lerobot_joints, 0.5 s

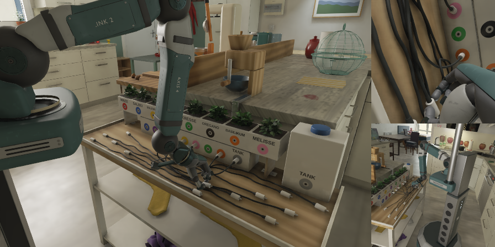R joints 0 66 125 -54 -46, 493 -13 2, 25 -43 -87, 81 58 -6, 6, tips 17 31 107, 18 59 107, 6 44 74. Torso joints 664. Base. Camera 143 -571 504, 40 83 -39, 90 -44 -1
{"j1.pos": -0.1, "j2.pos": 65.9, "j3.pos": 124.5, "j4.pos": -53.9, "j5.pos": -46.3, "grip.pos": 6, "thumb_x.pos": 17.4, "thumb_y.pos": 30.8, "thumb_z.pos": 107.0, "index_x.pos": 18.3, "index_y.pos": 59.0, "index_z.pos": 107.2, "middle_x.pos": 6.2, "middle_y.pos": 43.7, "middle_z.pos": 74.0, "t1.pos": 663.8, "forward.pos": 0.0, "left.pos": 0.0, "turn_left.pos": 0.0}

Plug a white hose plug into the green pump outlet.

{"j1.pos": 0.1, "j2.pos": 66.5, "j3.pos": 124.1, "j4.pos": -54.1, "j5.pos": -46.4, "grip.pos": 0, "thumb_x.pos": 22.0, "thumb_y.pos": 62.7, "thumb_z.pos": 84.7, "index_x.pos": 24.6, "index_y.pos": 32.6, "index_z.pos": 86.7, "middle_x.pos": 6.2, "middle_y.pos": 43.7, "middle_z.pos": 71.0, "t1.pos": 663.4, "forward.pos": 0.1, "left.pos": 0.0, "turn_left.pos": 0.0}
